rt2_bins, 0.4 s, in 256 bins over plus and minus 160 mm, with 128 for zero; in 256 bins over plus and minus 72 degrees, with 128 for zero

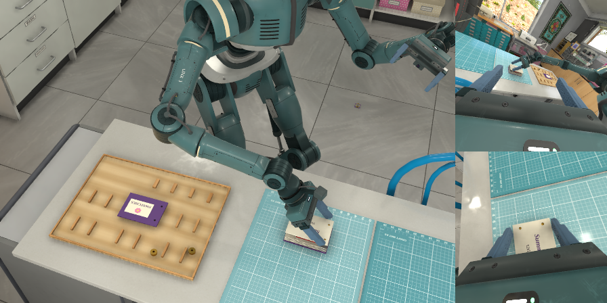R 600 -239 54, 56 36 -75, 56 -83 2, 79. L 464 168 287, 23 -97 -7, -92 -24 32, 110. Base. Camera 1038 -866 1136, -55 40 -74, 58 81 0

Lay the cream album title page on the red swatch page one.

0 128 128 124 128 128 128 86 128 128 128 128 128 128 0 128 128 128
